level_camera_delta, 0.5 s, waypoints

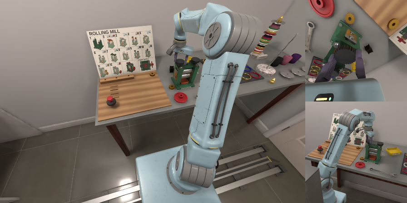R 139 379 621, -1 100 0, -90 -1 44, 48. Base. Camera 556, 0 78 63, 100 0 0

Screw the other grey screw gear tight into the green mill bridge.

R522501514499628500491
